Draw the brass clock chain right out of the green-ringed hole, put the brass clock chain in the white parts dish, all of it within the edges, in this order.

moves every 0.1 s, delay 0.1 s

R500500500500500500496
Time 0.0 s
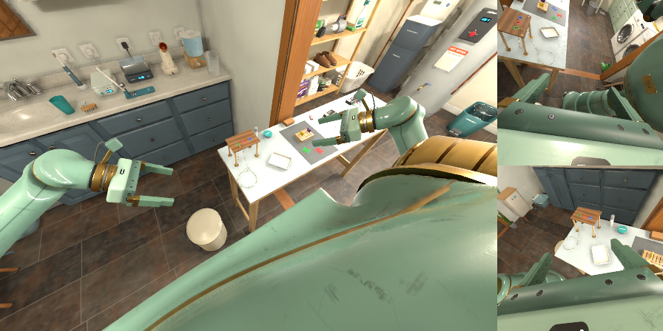C556 R557606356425558531538500593110e604594269 L445606302580558516535476409110e382576223

R495504500500501499500
R488511501499502499488
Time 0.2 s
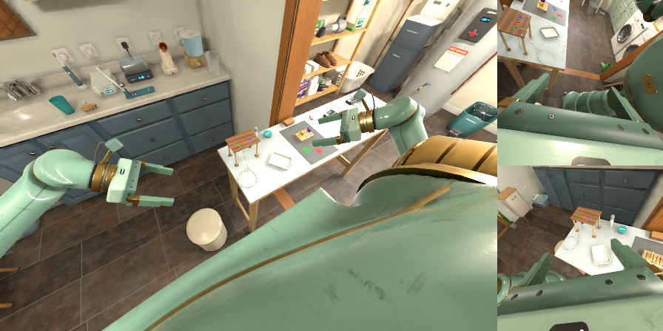C556 R557606356425558531538500592106e604594269 L445606302580558516535476409110e382576223

R479520503498504498500
R471529504496506497493
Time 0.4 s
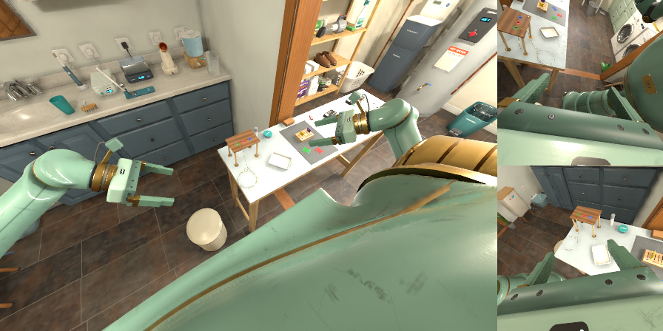C556 R554609356426559532540501592098e603595269 L445606302580558516535476409110e382576223

R466534505496508496500
R464535505496508496492e475519501
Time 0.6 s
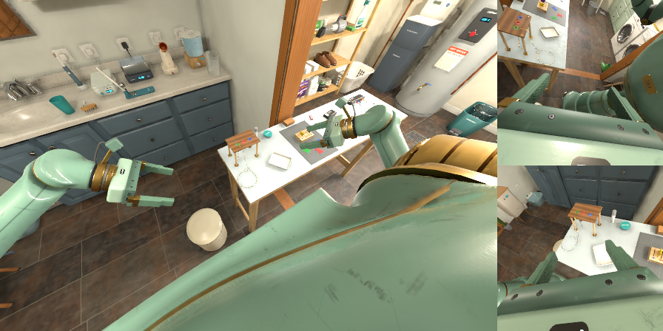C556 R547616357429562533544502590091e600598269 L445606302580558516535476409110e382576223

R464534504496508496500e473519502
R464534504496508496493e473518503
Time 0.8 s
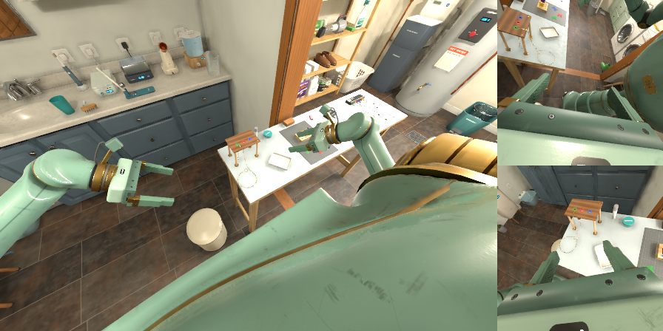C556 R540623358433565535549504587083e595602270 L445607302580558516535476409110e382576223

R465535504496508496500e472517503
R464536504496508496492e470516504
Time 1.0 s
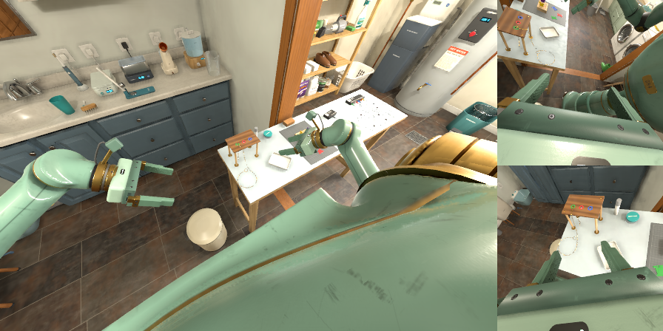C556 R532630359437568537554505584076e590605270 L445606302580558516535476409110e382576223

R464535504496508495500e470513505
R464535504496508495492e475510508
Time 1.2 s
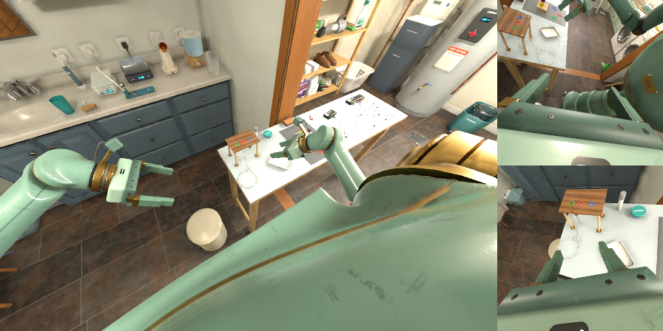C556 R525638360441571538559506581068e583609271 L445606302580558516535476409110e382576223

R465535504496507496500e481506512
R466535504496507496493e485504515
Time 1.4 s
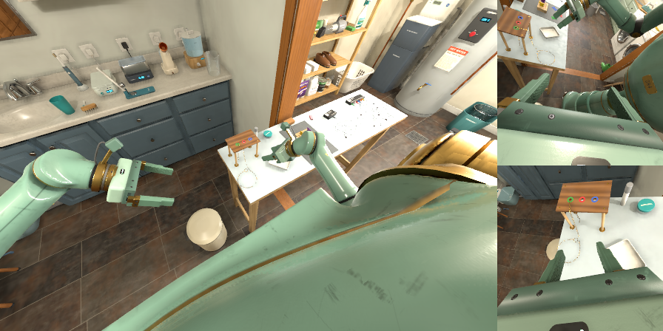C556 R517645361445574539564506577060e578611273 L445606302580558516535476409110e382576223

R468534505497508496500e499495527
R471534506497507496500e513483544
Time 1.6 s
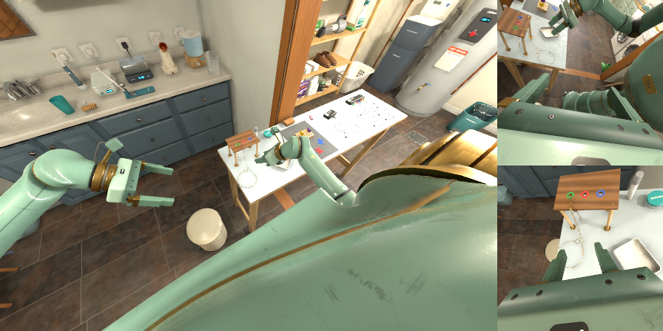C556 R509652362449576540567506574053e574612276 L445606302580558516535476409110e382576223

R477534507497507496495e518474557
R485533507497506497500e510472557
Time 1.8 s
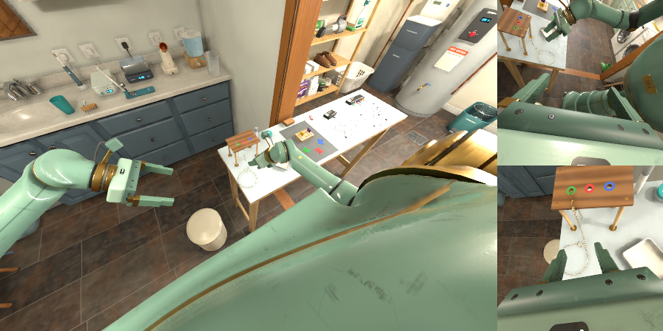C556 R503660364454579541571506570048e576609285 L445606302580558516535476409110e382576223

R491529507497505498497e500476547
R496522506498504498500e493485530
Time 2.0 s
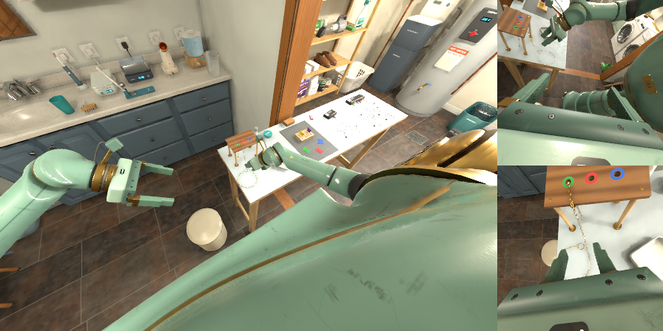C556 R499666365457580541574506567045e578603297 L445606302580558516535476409110e382576223

R498515504498503498500e492493516
R500507502
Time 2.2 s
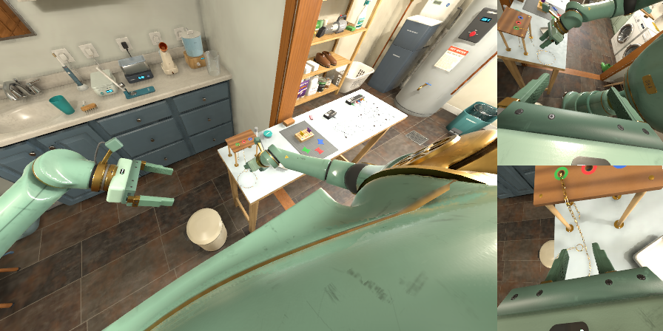C556 R498671366459582541576506565045e576600303 L445606302580558516535476409110e382576223

hold
hold
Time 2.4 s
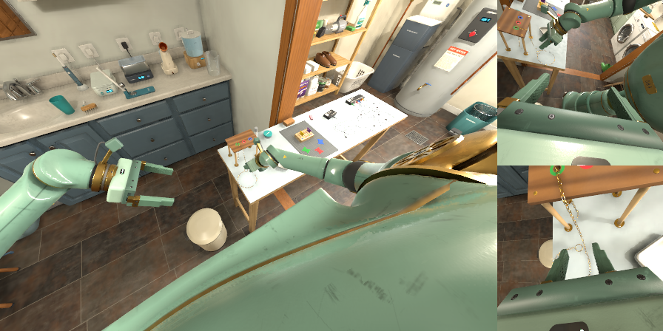C556 R498672367460582541576506564045e575600305 L445606302580558516535476409110e382576223

hold
R498502502500500500497
R495505506500500500494
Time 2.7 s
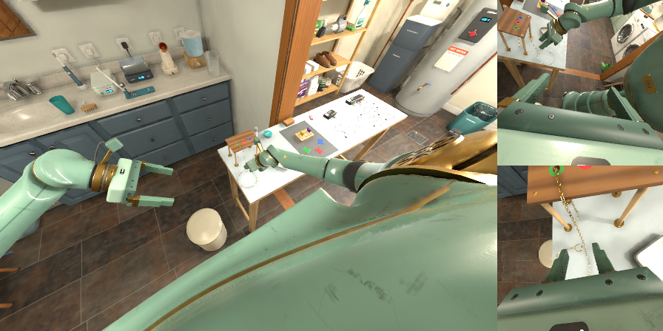C556 R498672367460582540576506564045e575600305 L445606302580558516535476409110e382576223

R491509510
R490511513500500500495
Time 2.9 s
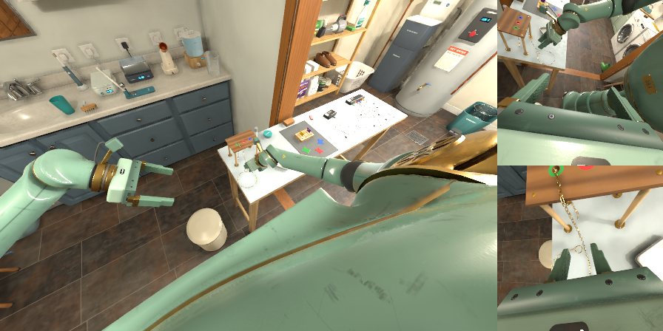C556 R497673368460582540576506564039e573600306 L445606302580558516535476409110e382576223

R489512515
R490511515
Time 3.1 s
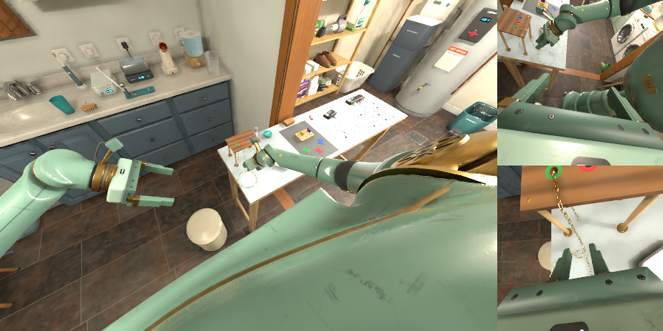C556 R495675370460582540576506564034e569601307 L445606302580558516535476409110e382576223

R492509512
R494507508
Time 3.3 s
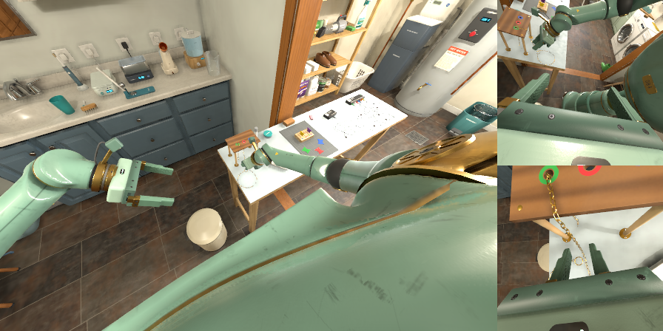C556 R493678374459582540576506564034e564601308 L445606302580558516535476409110e382576223

hold
R500500501501500500497
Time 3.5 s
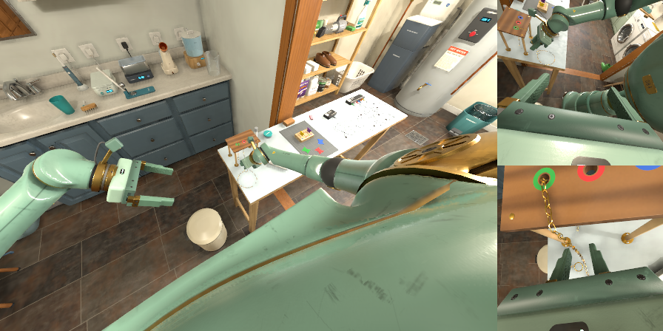C556 R491680376459582540576506564034e560601309 L445606302580558516535476409110e382576223

R501499500501500500497
R500500500500500500469
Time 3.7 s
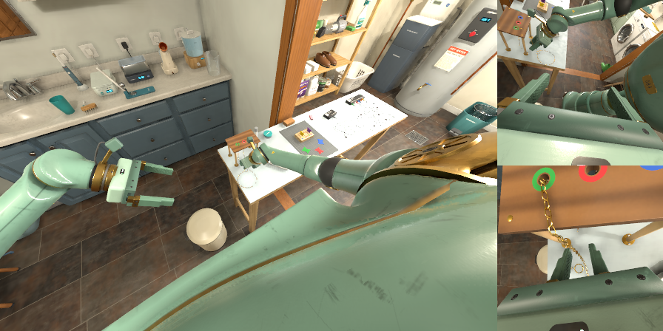C556 R491680376460582541576506564031e560601309 L445606302580558516535476409110e382576223

hold
hold
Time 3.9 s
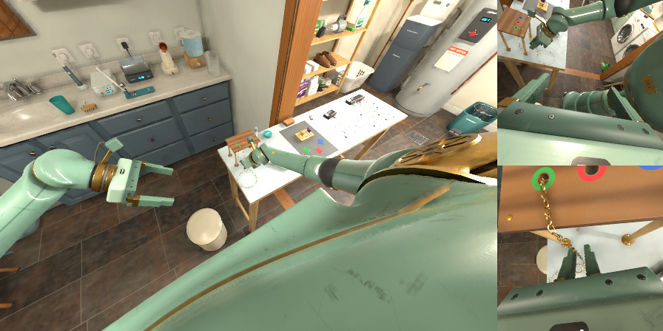C556 R491680376460582541576506564004e560601309 L445606302580558516535476409110e382576223

hold
hold
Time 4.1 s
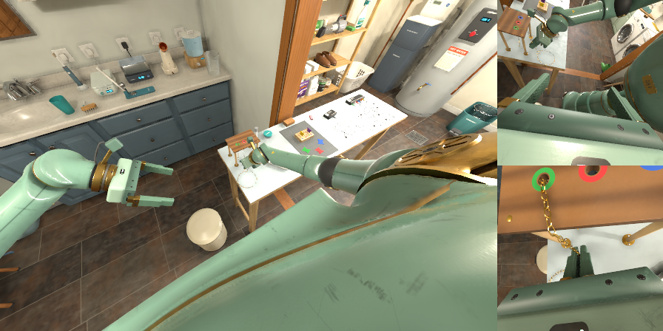C556 R491680376460582541576506564004e560601309 L445606302580558516535476409110e382576223

hold
R502489496
R504477492
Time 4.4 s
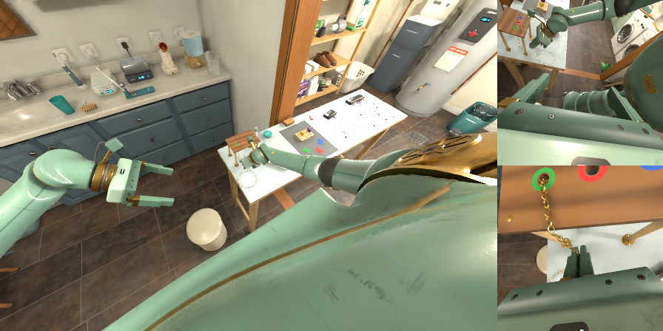C556 R491680376460582541576506564004e560601309 L445606302580558516535476409110e382576223

R507463490501499500500
R507454489
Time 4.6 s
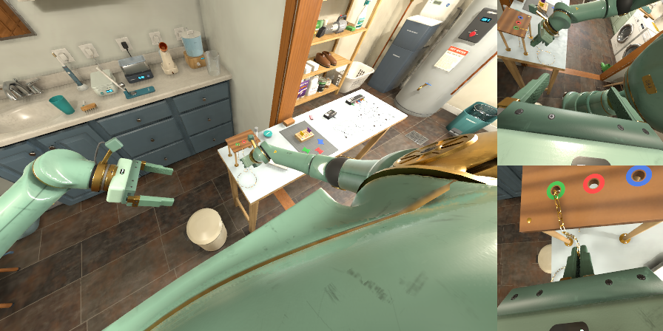C556 R492674374460582541576505564004e564600309 L445606302580558516535476409110e382576223

R504447492501499500500
R502444496501498500500
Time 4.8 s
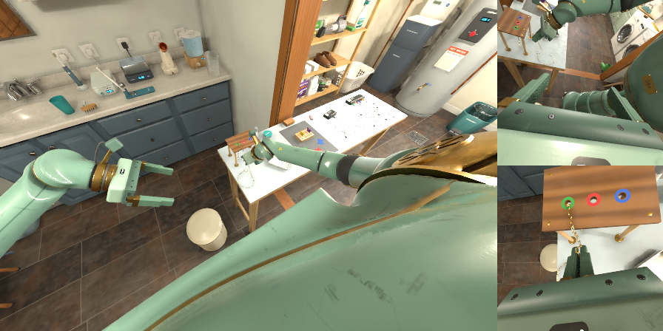C556 R494663372459581541576505565004e571598309 L445606302580558516535476409110e382576223

R501444499
R501445501501498501500
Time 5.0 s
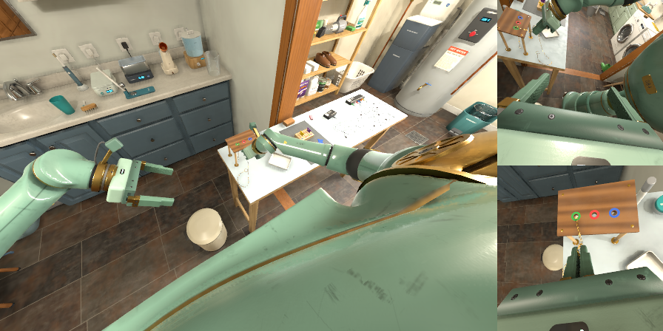C556 R494652371459581542575504566004e577594311 L445606302580558516535476409110e382576223

R503445501
R505445502501499500500
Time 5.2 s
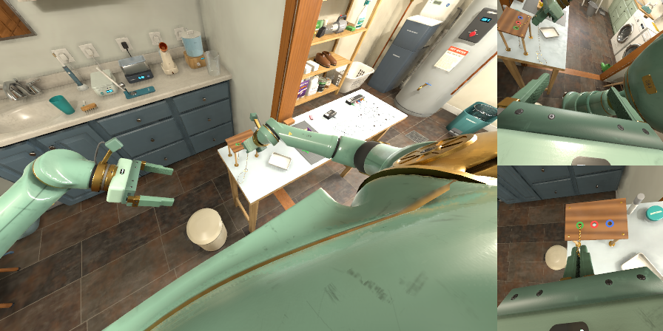C556 R495640371458580542574504567004e581590314 L445606302580558516535476409110e382576223

R505445502501498500500
R505444502
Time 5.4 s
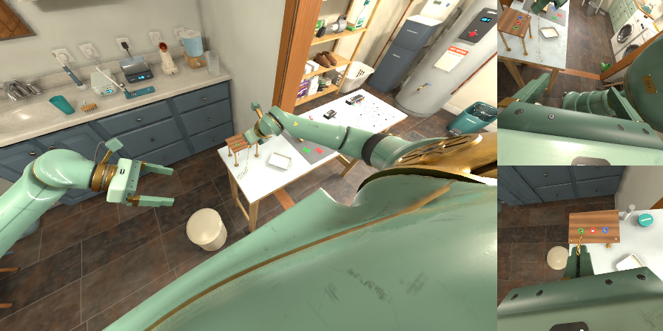C556 R496629372458580543574503567004e584585316 L445606302580558516535476409110e382576223

R507445501
R509446502501499500500
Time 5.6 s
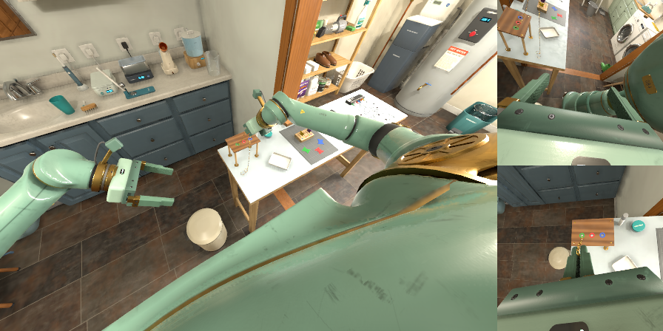C556 R497618372457580542573503568004e586579319 L445606302580558516535476409110e382576223

R516447503501498500500
R524452505501498500500
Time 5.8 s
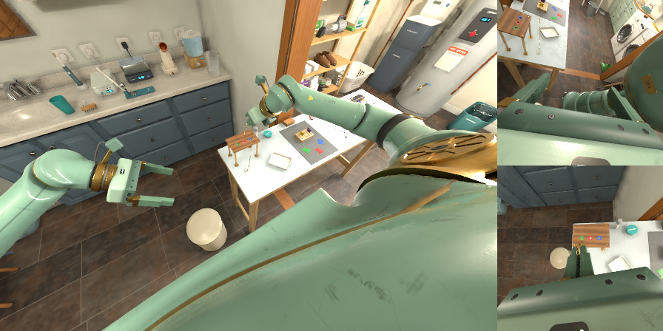C556 R499607372457579543572502569004e589574321 L445606302580558516535476409110e382576223

R535461507501498500500
R544471508
